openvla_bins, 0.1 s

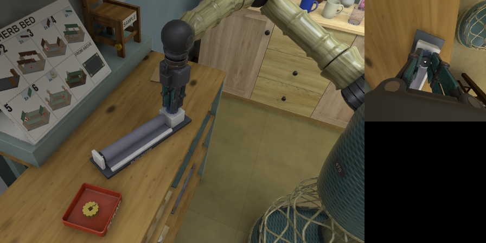R -31 -64 892, -8 70 71, 75 51 -42, 22. Camera 686, 8 -70 -71

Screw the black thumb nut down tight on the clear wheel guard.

128 128 128 125 154 155 1
